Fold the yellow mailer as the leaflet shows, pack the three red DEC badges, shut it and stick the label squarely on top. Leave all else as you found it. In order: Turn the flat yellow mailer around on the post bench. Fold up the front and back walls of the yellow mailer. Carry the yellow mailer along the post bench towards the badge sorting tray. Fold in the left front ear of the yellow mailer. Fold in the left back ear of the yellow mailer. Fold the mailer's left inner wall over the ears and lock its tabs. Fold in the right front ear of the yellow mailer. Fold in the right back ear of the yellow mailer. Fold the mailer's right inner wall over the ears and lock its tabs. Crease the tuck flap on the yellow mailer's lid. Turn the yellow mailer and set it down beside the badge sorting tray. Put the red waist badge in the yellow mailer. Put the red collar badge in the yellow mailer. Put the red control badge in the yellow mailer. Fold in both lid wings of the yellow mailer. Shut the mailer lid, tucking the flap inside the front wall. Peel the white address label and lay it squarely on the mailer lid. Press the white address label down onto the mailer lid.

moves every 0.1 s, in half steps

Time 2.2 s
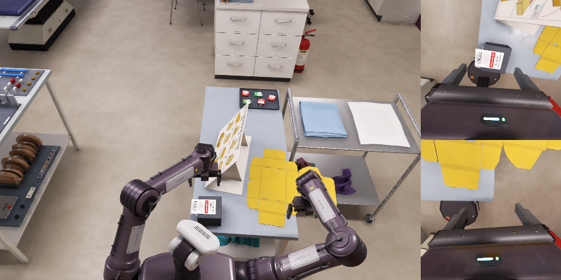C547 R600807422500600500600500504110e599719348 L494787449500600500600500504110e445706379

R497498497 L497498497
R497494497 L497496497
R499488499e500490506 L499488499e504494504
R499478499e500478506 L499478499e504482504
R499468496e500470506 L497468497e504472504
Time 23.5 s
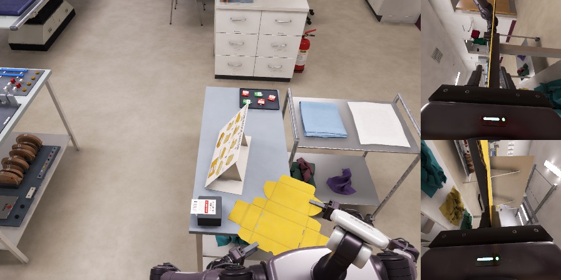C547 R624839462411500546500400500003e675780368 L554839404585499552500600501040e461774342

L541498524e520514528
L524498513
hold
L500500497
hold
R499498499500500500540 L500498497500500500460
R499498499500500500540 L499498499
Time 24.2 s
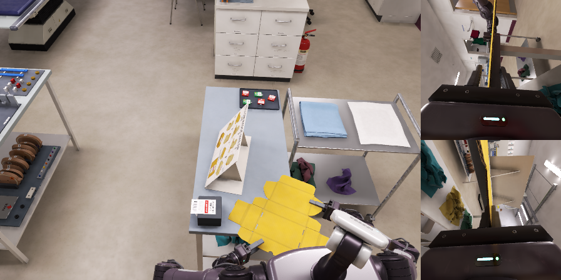C547 R624839462411500546500400500003e676780367 L560839407585500552500600501040e464776346

R499498499500500500540
R500498497500500500540
R500498497500500500540
R500498497500500500528
hold
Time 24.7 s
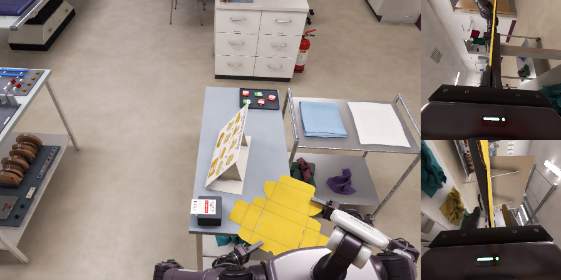C547 R625839462411500546500400500050e676780367 L560839407585500552500600501003e464776346

hold
R501498493 L500498497497500500500
R518498476 L500494500486500506500
R535498456 L500490500473500513500
R545496446 L500488500468502516500
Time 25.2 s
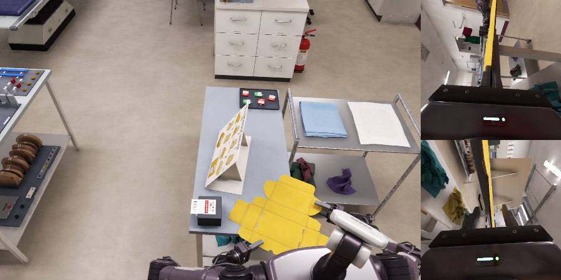C547 R630839455411500546500400500050e679779363 L560838408585512551494599487003e461771346

R544496445 L501488499468502516500
R538498445 L501490499468500516500
R532500442 L500490500468500516500
R527498442497496494500 L501490501468502516500
R518496448493494490500 L501492501468502516500
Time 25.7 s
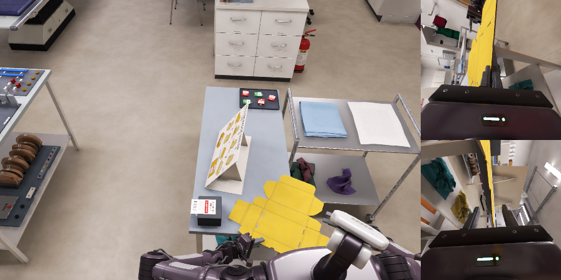C547 R639839440411504545497400502050e689774352 L561835408581538544480589459003e455760347

R508496463491492489500 L503492503466500517500
R500496480491492489500 L501490504466500517500
R494496489491492489500 L501490504466502517500
R493498490490490487500 L503492506466502517500e509474540
R493496490490490487500 L504494504466500517500e514478545
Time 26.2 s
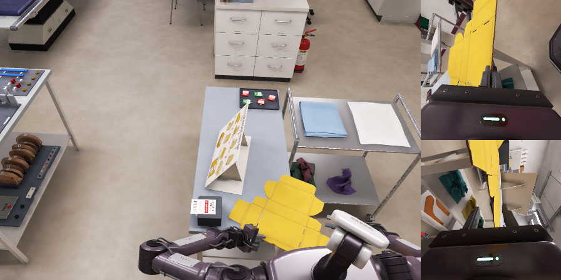C547 R639839436409516538487401510050e695764352 L561832410574560530468571437003e454752353

R493496490489490486500 L504494504466500517500
R490496490487490485500 L503494506466500517500
R490494490487490485500 L503494506468500516500
R490496490487488485500 L503496506468500516500
R490494490487488482500 L503496506466502517500
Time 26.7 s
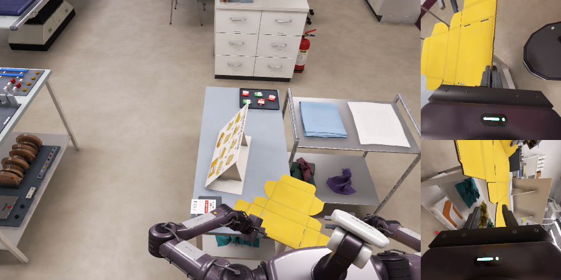C547 R637838433409534524470407520050e698756356 L563831412563578506459540418003e461749366

R490494490487488482500 L501496507466502517500
R490494490487488485500 L503496506468500516500
R491494492487488485500 L504496507468500516500
R490494490487488482500 L504498507466500517500
R487494490487488482500 L504498507468500516500
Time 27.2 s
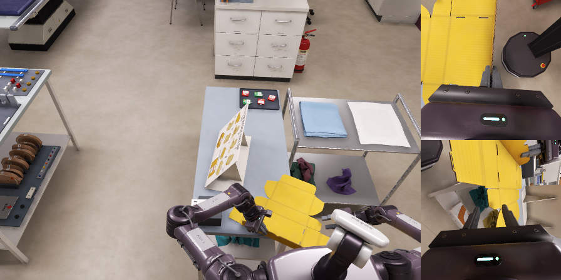C547 R634837431415551509453416527050e698750361 L564830415549585480455506411003e474745381

R490494490486488483500 L503500506468500516500e571484551
R490494490486488483500 L501500507468500516500
R491494492487490485500 L503498506470500516500
R494496494493494490500 L503498503482500510500
R497498494 L500498500494500503500
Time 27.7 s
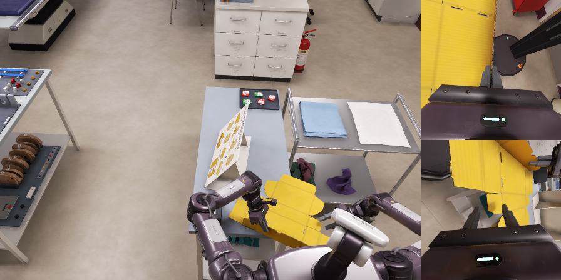C547 R633836430421562496441426531050e696748367 L565830417539583461456480413003e492742391

hold
R497496497
hold
hold
R497498500
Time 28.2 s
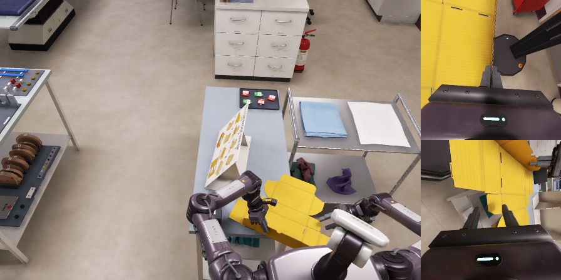C547 R633836429421562496440426531050e696748367 L565830417539583461456480413003e492742391

hold
hold
hold
R483500506
R470500513
R470492513503500500500
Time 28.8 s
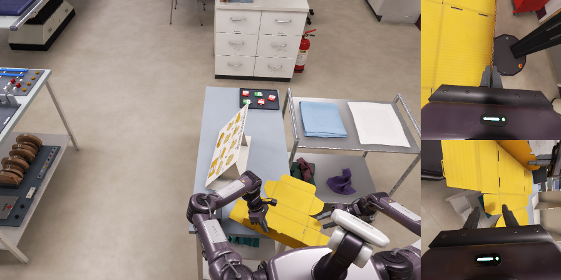C547 R629836431421561496441426531050e694749369 L565830417539583461456480413003e492742391

R479484510
R490476501 L499500496
R497470497
R500478497
hold
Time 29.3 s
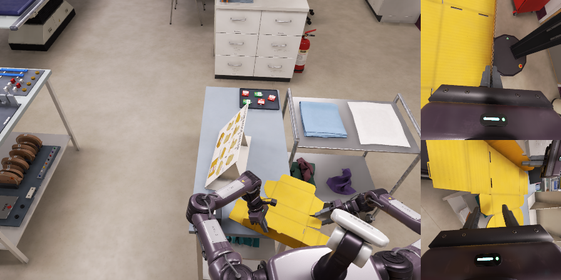C547 R627831433421562497441425530050e695748368 L565830417540583461456480412003e492742391

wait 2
R497498497500500500460
R499498496500500500460
R499498496500500500460
hold
R499498499500500500460
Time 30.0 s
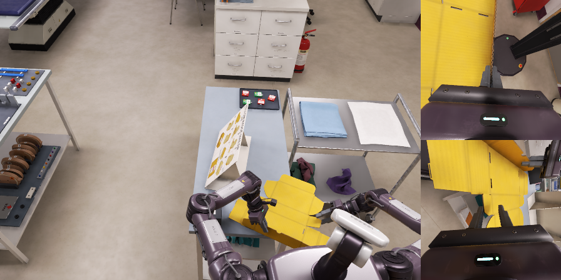C547 R627831433421562497441425530034e695747368 L565830417540583461456480412003e492742391

hold
hold
hold
R497498497
Re496510501
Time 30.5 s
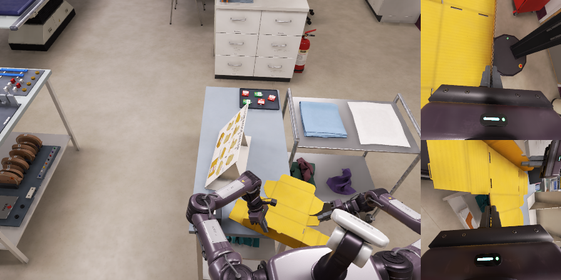C547 R627831433421561497441425530002e695748368 L565830417540583461456480412003e492742391

Re494520500
Re493526499
Re492528500
Re490528499
Re489528500
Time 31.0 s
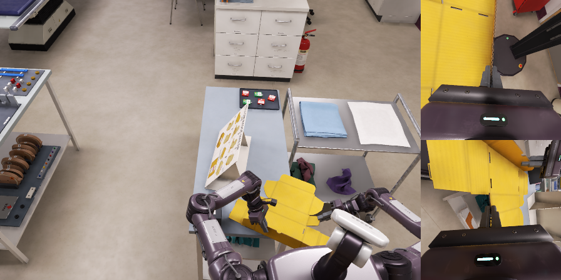C547 R627831433421561497441425530002e694753366 L565830417540583461456480412003e492742391

Re489528500
R494494500507500490500 L499500499
R490486504514498477500 L501500501499498501500
R487482504520498469500 L501500501497496500500
R486482503521498470500 L501500501499496499500
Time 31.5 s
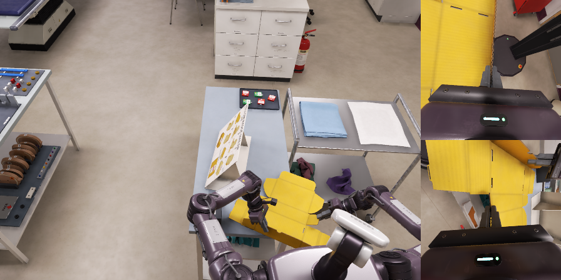C547 R626829434431573502430433523002e696754363 L565830418540583461458479412003e492743391

R486484503521498470500 L503500503500496500500
R486486503521500470500 L504500504500496500500
R486488500522500472500 L503500503499496499500
R484488499522502472500 L503498503499494499500
R483490497524502470500 L503498503
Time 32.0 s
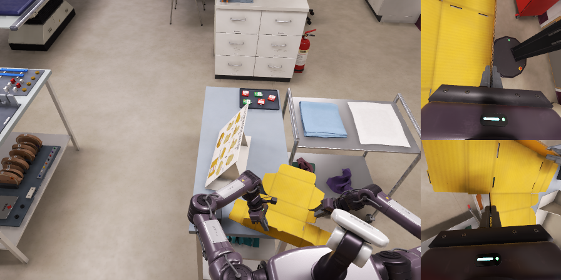C547 R623825435455587519413452513002e697750362 L566831419541583462462478410003e493744391

R483492497524504473500 L503500503499496499500
R483494497524504473500 L503500503499494499500
R484496496524504473500 L504500504500494500500
R483498494525506474500 L504500504500494500500
R483500494525508474500 L503500503501494499500
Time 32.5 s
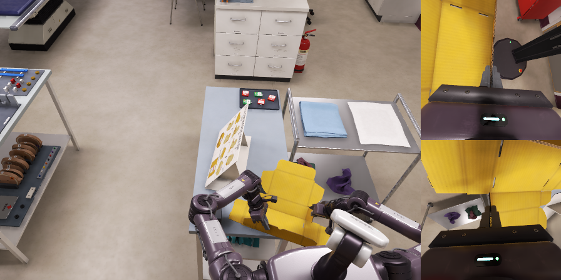C547 R619823435478589540405472511002e695753364 L567831421543583463465477409003e494744392

R482502493524508476500 L503500503
R483504494525508477500 L503500503501496499500
R483508494527510479500 L504500504501494499500
R484510496527510479500 L504500504501494499500
R484512496524510481500 L503500503501494499500
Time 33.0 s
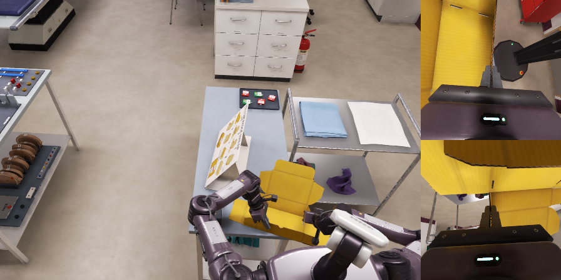C547 R615823434505576565402492517002e689761369 L568831422545583466470478407003e493745391

R484512496524510484500 L503500503
R486514494523510486500 L503500503501496499500
R490516499520506489500 L504500504503494500500
R493516501521504490500 L503500506
R496514499516502493500 L501500504501496499500
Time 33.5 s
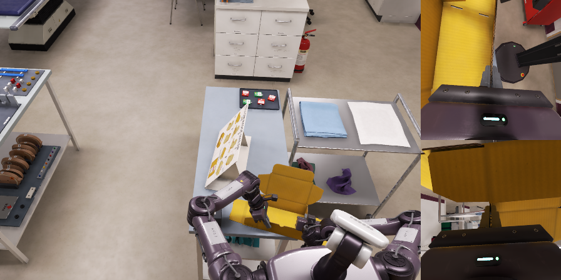C547 R613825434520559578403498526002e680752386 L569831423546583468473479406003e492746391

R499512499504500496500
hold
R501508499499498499500
L501500499503500500500
hold
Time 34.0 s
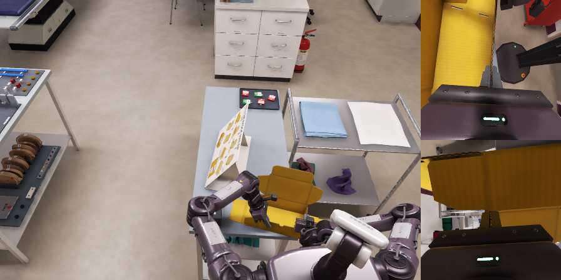C547 R612825434522553582404499527002e677751389 L569831424547583470474481406003e492746390

hold
hold
R501508499499498499500
L501500499501498499500
hold
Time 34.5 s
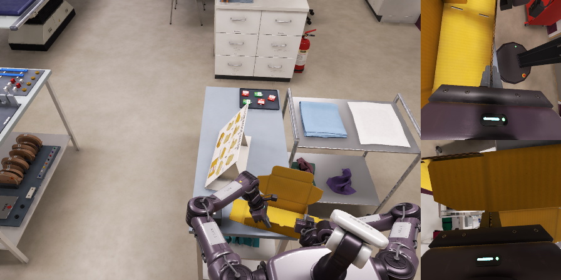C547 R612826434522552582404500526002e676750389 L569831424547583470474481405003e491746390

hold
hold
R500510500500498500500 L501500499503498500500
hold
hold
